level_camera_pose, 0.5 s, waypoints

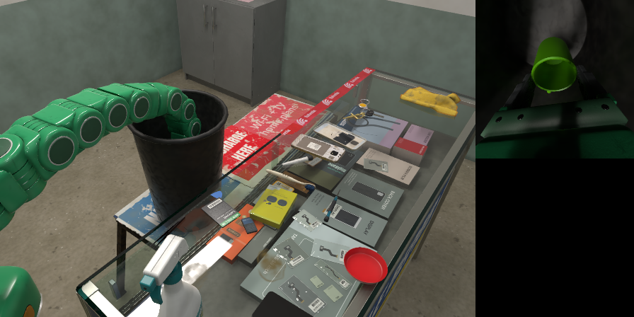R -183 882 991, -5 99 -16, 96 0 -26, 78. Camera 1577, 0 62 79, 100 0 0
R454721498495599484596500474078

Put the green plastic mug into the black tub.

R454733497496599484597500474072
